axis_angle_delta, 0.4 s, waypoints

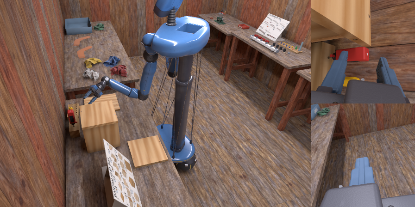R 408 -558 360, 67 -69 -27, -72 -69 0, 0. L 414 589 269, 5 95 -30, 44 25 86, 50. Base. Camera -718 1583 1300, 39 -70 -60, -87 -49 2

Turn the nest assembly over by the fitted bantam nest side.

right position: 0.0 0.0 0.0
left position: -6.2 -3.5 -1.4; rotation: 0.53 -0.78 0.34 28.9
base: 0.0 0.0 0.0
